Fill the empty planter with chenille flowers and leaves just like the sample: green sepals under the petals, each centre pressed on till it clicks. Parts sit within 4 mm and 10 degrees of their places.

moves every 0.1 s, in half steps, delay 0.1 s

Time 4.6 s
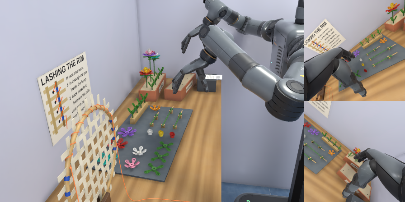C524 R548586592501600499402501521096t517487622i529606624m506607625r482607621e627568651 L531601500499600500598501479096t517513622i529394623m506393625r482393621e583577413

hold
Re492514496
Re482536491
R499500498e477550488
Re474554483
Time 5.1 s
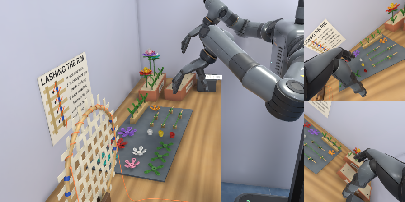C524 R548586592501600499402501521096t517487622i529606624m506607625r482607621e624575649 L531601500500600500598501479096t517513622i529394623m506393625r482393621e583577413

Re478548484
hold
hold
hold
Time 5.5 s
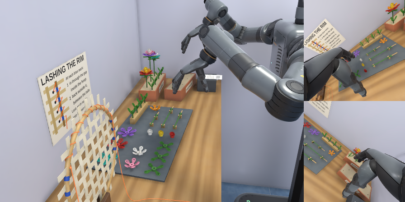C524 R548586592501600499402501521096t517487622i529606624m506607625r482607621e621581647 L531601500500600500598501479096t517513622i529394623m506393625r482393621e583577413

R506498498493502498500t500503501i500497501m500497500r500497500e508492504
R511498494484504495500t500508502i499492501m500491500r501491500e514486506
R514498491476506491500t500511502i499489501m500488500r501488500e511498503
R519500488468508487500t500511501i499488500m500488500r501489500
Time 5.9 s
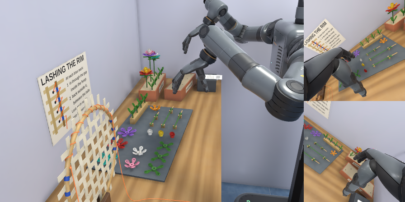C524 R549586591504600491403506523092t517492623i528600625m506601625r483601621e623580648 L531601500500600500598501479096t517513622i529394623m506393625r482393621e583577413

R524506482460510486500t500511500i499489500m500488500r501488500
R529510474453512484500t500509499i499488500m500488500r501488500
R536520467451512484500t500510500i499489500m500488500r501489500
R541528464449510485500t500504500i500496500m500495500r500495500e541572483
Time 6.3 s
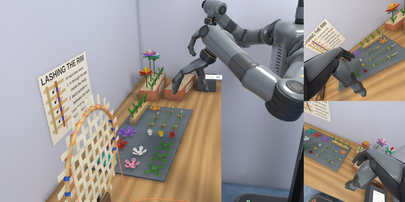C524 R555587585513591460406524526063t517506624i527585625m506586625r484585621e627586648 L531601500500600500598500479096t517513622i529394623m506393625r482393621e583577413

R544536461449510485500t500504500i500497500m500496500r500496500e551584475
R547544457450510487500t500503500r500498500
R550552452450508489500t500503500
R554558451448508489500i500498500
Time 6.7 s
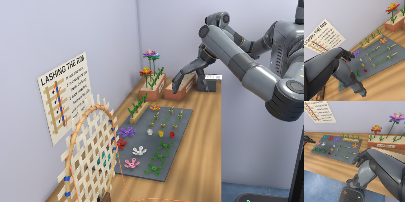C524 R567597574517563424412545518053t517511624i527580625m506580625r484580621e644608640 L530601501500600500598500479096t517513622i529394623m506393625r482393621e583577413

R557564450448508488500t500507500i500495500m500497500
R561570449448506489500t500501500i500499500m500499500e627572404
R563576448449504491500i500501500m500501500e636554387
R564580450448504489500t500498500e636528380
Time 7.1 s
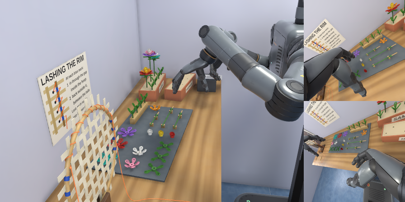C524 R580611563516527405417556502048t517514624i526578625m506579625r484580621e672624620 L531601501500600500598500479096t517513622i529394623m506393625r482393621e583577413

R564582452446504490500m500501500e623506380
R565584454447502492500e602490387
R564584458449498491500e575486394
R562578465451498491500e546488403
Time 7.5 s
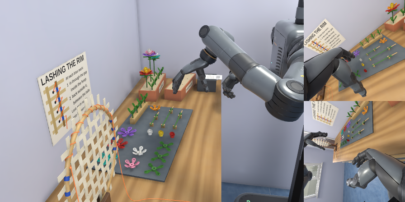C524 R593625554515492401421558483050t517513624i527579625m506580625r484580621e691624601 L531601500500600500598501479096t517513622i529394623m506393625r482393621e583577413

R552564473457496491500e525494429
R540546481464496493500e510498459
R527530491475496495500
R518518496484498497500
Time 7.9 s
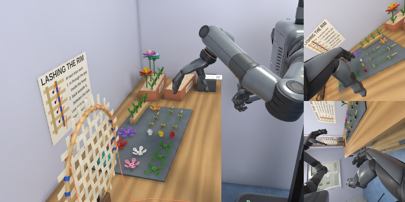C524 R603637549515461409424555464050t517513624i527579625m506580625r484580621e699622585 L531601500500600500598501479096t517513622i529394623m506393625r482393621e583577413

R508508498491498499500
R502502499
hold
hold
B499500500
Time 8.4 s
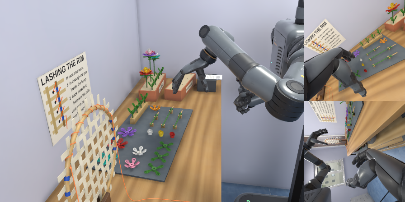C524 R605638548516455412425553460050t517513624i527579625m506580625r484580621e699622583 L531601500499600500598501479096t517513622i529394623m506393625r482393621e583577413

B491500500
B478500500
B463500500
B452500500
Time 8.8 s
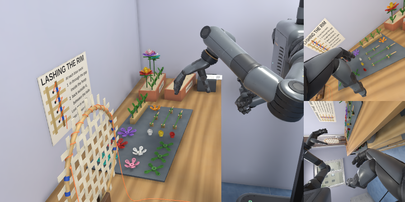C524 R608639548515455412425553460050t517513624i527579625m506580625r484580621e703622583 L533602500500600500598500479096t517513622i529394623m506393625r482393621e587577412

B446500500
B446500500
B450500500
B460500500
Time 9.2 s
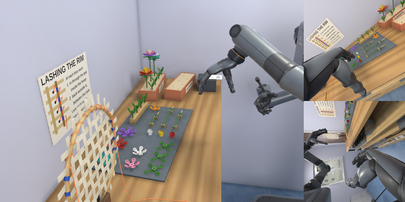C524 R632638543516456412425553460050t517513624i527579625m506580625r484580621e725622578 L558601495499600500598501479096t517513622i529394623m506393625r482393621e609577407

R496500501 B474500500
B489500499
B499500493
B504500481
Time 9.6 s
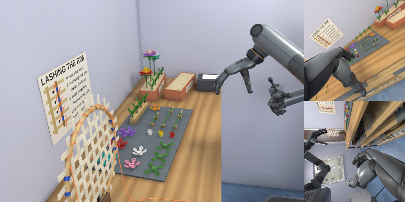C524 R644638540515456412425553460050t517513624i527579625m506580625r484580621e738622575 L570600492499600500598501479096t517513622i529394623m506393625r482393621e620577405

B506500466
L503498503 B508500453
B509500443
L499500504 B510499435
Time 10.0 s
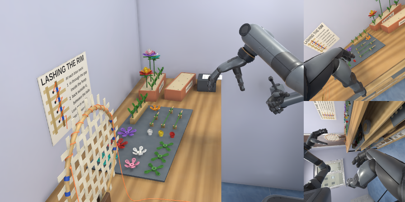C524 R644638545508456411422553467050t517513624i527579625m506580625r484580621e740622572 L565601504499600500595501470096t517513622i529394623m506393625r482393621e609578412

R499500503 B511499429
B512499427
B512499427
B511499429
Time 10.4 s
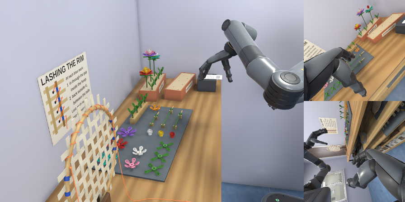C524 R647638558486456411416553486050t517513624i527579625m506580625r484580621e748622559 L561601537500600500586500449096t517513622i529394623m506393625r482393621e579578441

B510499433
B509499441
B508499451
B506500463
